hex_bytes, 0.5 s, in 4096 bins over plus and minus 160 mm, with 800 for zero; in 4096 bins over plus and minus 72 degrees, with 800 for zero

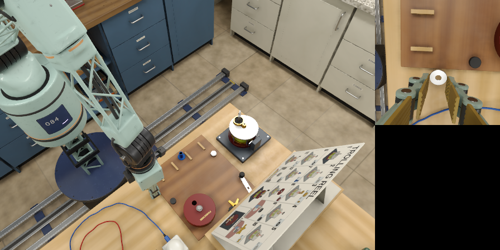R -203 997 379, -4 100 0, 56 3 -83, 32. Camera 1056, -6 83 55, 100 7 0

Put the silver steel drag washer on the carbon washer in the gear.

C0B7AB4868297B18CBD2C
